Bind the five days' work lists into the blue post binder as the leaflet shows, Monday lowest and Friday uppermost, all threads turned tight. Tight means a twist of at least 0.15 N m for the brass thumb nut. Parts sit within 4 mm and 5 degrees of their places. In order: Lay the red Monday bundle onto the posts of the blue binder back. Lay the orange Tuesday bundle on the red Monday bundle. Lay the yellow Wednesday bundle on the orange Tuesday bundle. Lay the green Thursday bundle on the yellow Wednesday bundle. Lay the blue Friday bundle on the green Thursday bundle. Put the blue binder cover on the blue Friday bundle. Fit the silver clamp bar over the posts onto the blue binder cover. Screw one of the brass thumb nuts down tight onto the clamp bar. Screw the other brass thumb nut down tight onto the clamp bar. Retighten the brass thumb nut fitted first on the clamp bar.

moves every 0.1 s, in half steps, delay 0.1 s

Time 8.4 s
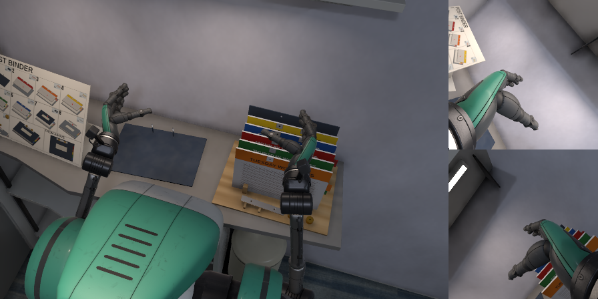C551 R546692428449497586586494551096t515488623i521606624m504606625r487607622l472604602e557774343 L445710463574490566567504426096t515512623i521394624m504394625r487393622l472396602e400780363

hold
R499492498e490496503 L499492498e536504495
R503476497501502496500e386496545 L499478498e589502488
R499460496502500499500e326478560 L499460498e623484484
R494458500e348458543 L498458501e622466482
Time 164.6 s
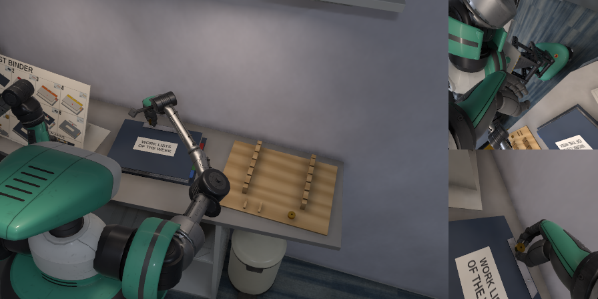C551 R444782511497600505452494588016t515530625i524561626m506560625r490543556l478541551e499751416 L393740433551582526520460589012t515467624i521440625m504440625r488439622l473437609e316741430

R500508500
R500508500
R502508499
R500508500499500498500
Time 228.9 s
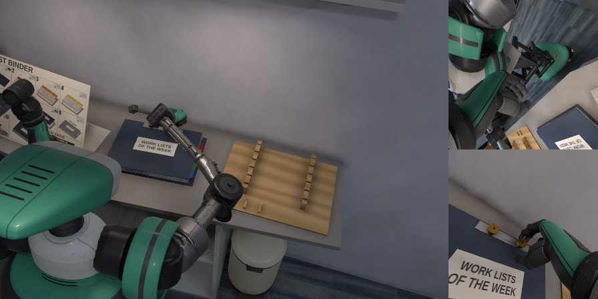C551 R464785503502600505529494596035t515523624i525576626m506571625r490540566l479539559e510750411 L393740434551582526520460589012t515467624i521440625m504440625r488439622l473437609e316742430

R517500534i499493499m500497499
R504498545i499494499m500501500
R499498530i500499500m500503501
R499500511m500502501
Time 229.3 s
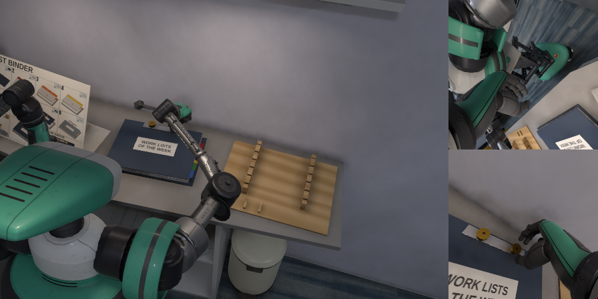C551 R466785509502600504529495596034t514520625i524569625m506569625r490540566l479539559e507749413 L393740433551582526520460589012t515467624i521440625m504440625r488439622l473437609e316741430

Rt501504500
Rt502505500
R497500503t502506500
R478500509
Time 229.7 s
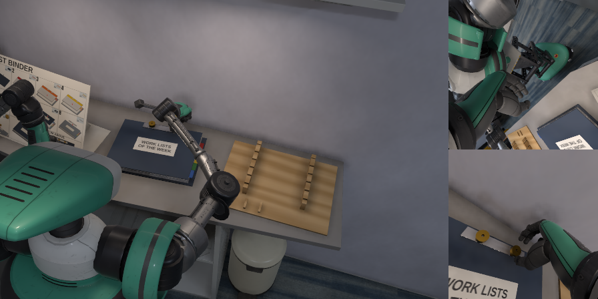C551 R466784509502600505529495596035t514520625i524570625m506570625r490540566l479539559e507749413 L393740433551582526520460589012t515467624i521440625m504440625r488439622l473437609e316741430

R460500513503500501500t503507499
R450500493t506508499e484498509
R457500470t508511499
R484500463t503505499
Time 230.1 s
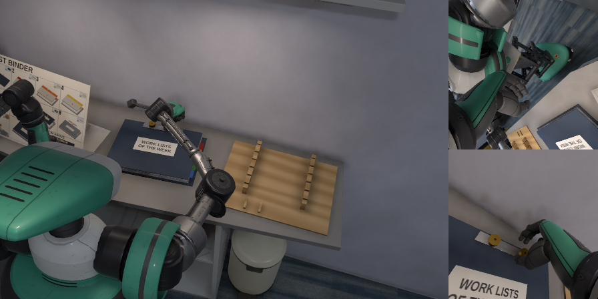C551 R458784507501600506529494596029t516526624i524570625m506570625r490540566l479539559e504749414 L393740434551582526520460589012t515467624i521440625m504440625r488439622l473437609e316742430

R512500473t499499500
R530500482t498496501
R538502486
R536502489t499498500m499494498
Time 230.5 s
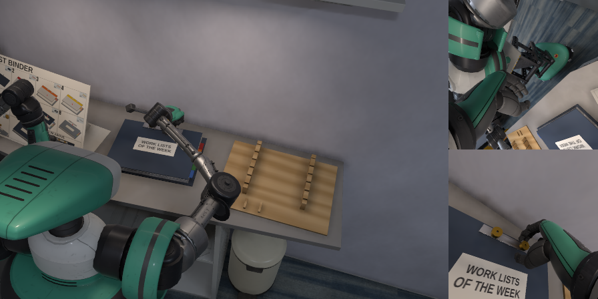C551 R461784504501600506529494596034t516524625i524571626m507575627r490540566l479539559e509750412 L393740434551582526520460589012t515467624i521440625m504440625r488439622l473437609e316742430

R534500496m500493498
R524500522
R506498546i499495499m500499500
R479498546m500501500
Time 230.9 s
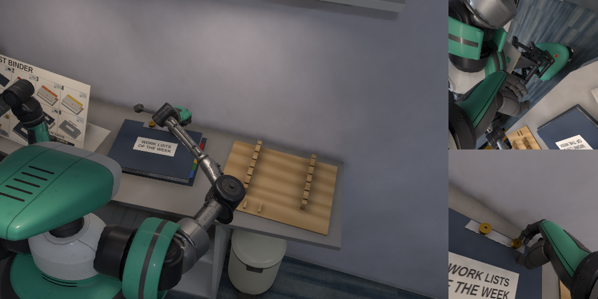C551 R466785507501600505529494596031t515523624i524570625m506569625r490540566l479539559e508750412 L393740433551582526520460589012t515467624i521440625m504440625r488439622l473437609e316742430

R460500525
R450500493i500501500e480496510
R457500470t505508499
R484498463t502504500
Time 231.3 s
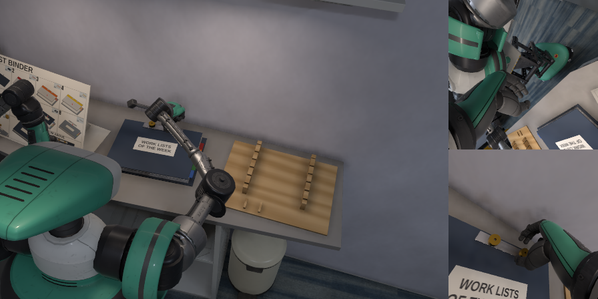C551 R458784508501600506529494596032t515523624i524570625m506570625r490540566l479539559e504749414 L393740434551582526520460589012t515467624i521440625m504440625r488439622l473437609e316741430

R514500471t500501500
R530500482
R538502486
R536502489
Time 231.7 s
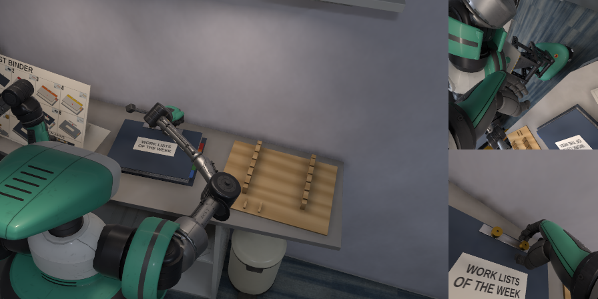C551 R461785504501600506529494596035t515524624i524572625m507575626r490540566l479539559e509750411 L393740434551582526520460589012t515467624i521440625m504440625r488439622l473437609e316741430

R534500496m499493499
R524498522i499495499m499495499
R506498546i499494499m500499500
R479498546i499498500m500501500
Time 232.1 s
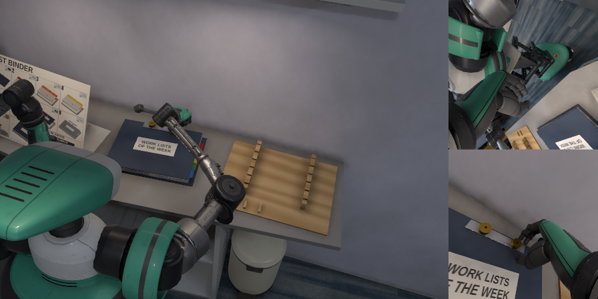C551 R466785507501600506529494596030t515524624i524570625m506568625r490540566l479539559e508750412 L393740433551582526520460589012t515467624i521440625m504440625r488439622l473437609e316741430

R458500528
R450500493e481496512
R456500468t507508500i500501500m500501500
R484500463
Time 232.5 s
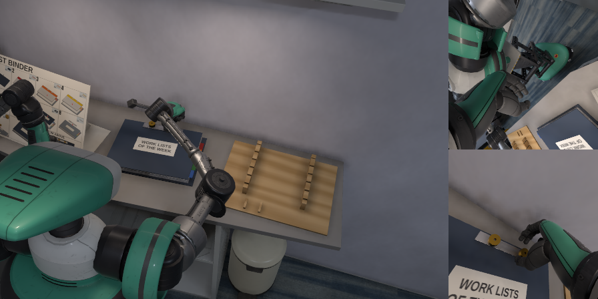C551 R459785508501600505529494596033t514522624i523570625m506570625r490540566l479539559e503749415 L393740433551582526520460589012t515467624i521440625m504440625r488439622l473437609e316741430

R512500473t501501500
R530500482
R538502486
R536502489m499493499
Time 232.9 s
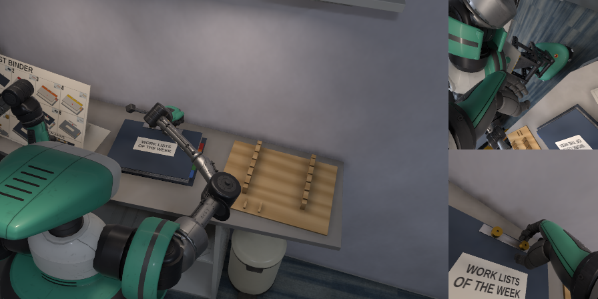C551 R461785504501600506529494596035t516524624i524572625m507575626r490540566l479539559e509750411 L393740434551582526520460589012t515467624i521440625m504440625r488439622l473437609e316741430

R534500496i500498500m499493499
R524500522m500495499
R506498546i499494500m501500500
R479498546i500498500m500502500
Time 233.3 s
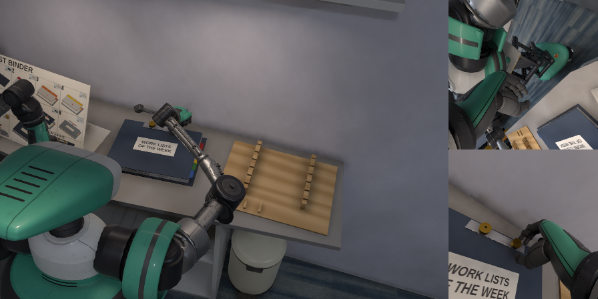C551 R466785507501600505529494596030t516524624i524570625m506568625r490540566l479539559e508750412 L393740433551582526520460589012t515467624i521440625m504440625r488439622l473437609e316741430

R458498528
R450500493i500501500m500501500
R457500470t506508500e502502499
R484502463
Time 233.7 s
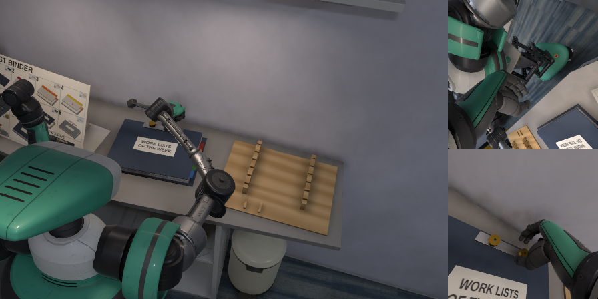C551 R458785507501600506529494596032t515523624i524570626m506570625r490540566l479539559e504750414 L393740433551582526520460589012t515467624i521440625m504440625r488439622l473437609e316742430

R512500473t500501500
R530500482
R538500486
R536500489t500499500m499494499
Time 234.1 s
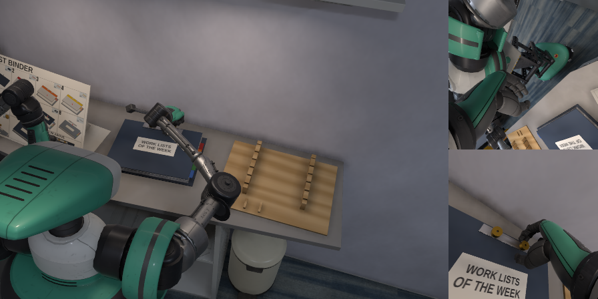C551 R461785504501600506529494596034t515524625i523570626m507576626r490540566l479539559e508750412 L393740434551582526520460589012t515467624i521440625m504440625r488439622l473437609e316742430

R532500496m499493499
R524500522i499495499
R506500546i499494499m500499500
R479498546i500498500m500501500
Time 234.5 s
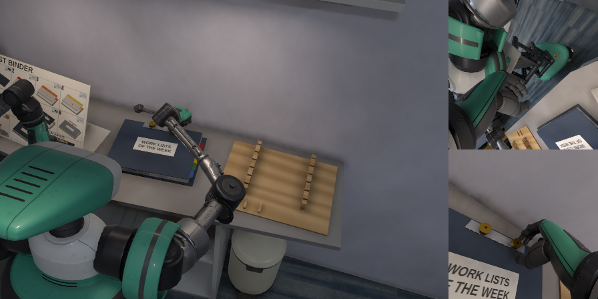C551 R466785507501600506529494596031t515523624i523570625m506569625r490540566l479539559e508750412 L393740433551582526520460589012t515467624i521440625m504440625r488439622l473437609e316742430

R458498526m500502500
R450498493t504505500i500501500
R457500470t506509499e501502497
R484502463t502504499
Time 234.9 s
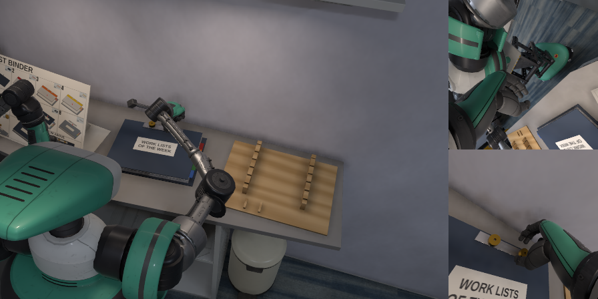C551 R458785507501600506529494596032t515523625i524570625m506570625r490540566l479539559e504750414 L393740434551582526520460589012t515467624i521440625m504440625r488439622l473437609e316742430

R512500471t500501500
R530500482
R538502486m499496499
R537502491m499493499
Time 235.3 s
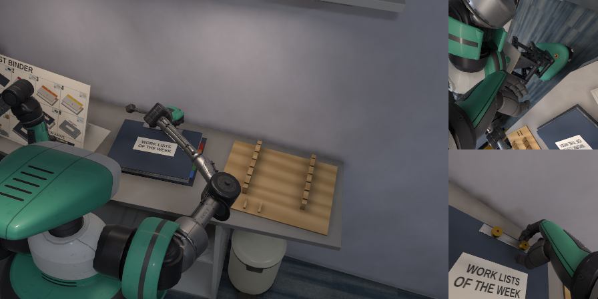C551 R461785504501600506529494596035t515524624i524572626m507575626r490540566l479539559e509750411 L393740434551582526520460589012t515467624i521440625m504440625r488439622l473437609e316741430

R534500496m499493499
R524498522
R510498545i499494499m500500499
R498498540i500498500m501501500
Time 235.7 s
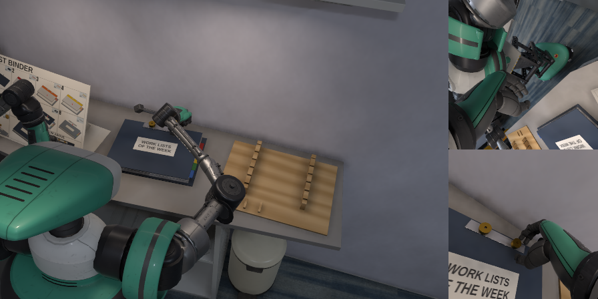C551 R466785507501600506529494596031t515524625i524570625m506569625r490540566l479539559e509750412 L393740433551582526520460589012t515467624i521440625m504440625r488439622l473437609e316741430

hold
Ri500501500
Rt504505499m500501500
Rt504506499
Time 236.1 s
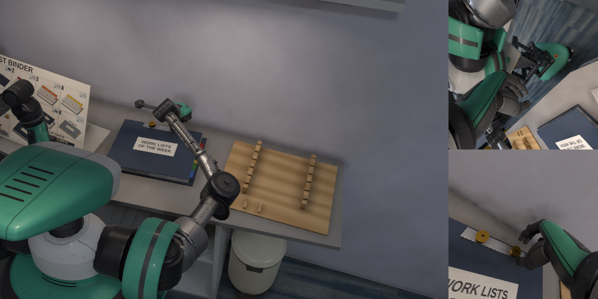C551 R466785509501600505529494596035t512520625i524570625m507570625r490540566l479539559e507749413 L393740433551582526520460589012t515467624i521440625m504440625r488439622l473437609e316741430

R487500506t505506499
R469500514t505507499
R453500504500500500500t506508499
R448500481t509511499
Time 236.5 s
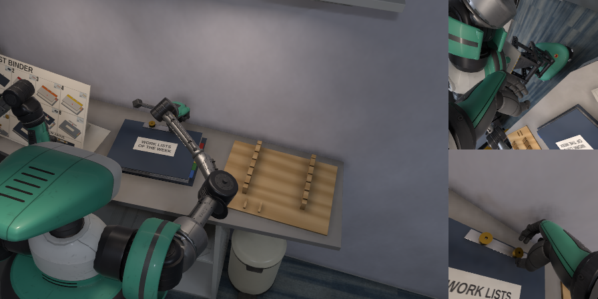C551 R461785510501600505529495596037t513518624i523570625m507571625r490540566l479539559e504749415 L393740433551582526520460589012t515467624i521440625m504440625r488439622l473437609e316741430

R468502466t506511499e509502495
R498502467t500501500
R524498478t497497501
R533500483498500501500t497496501
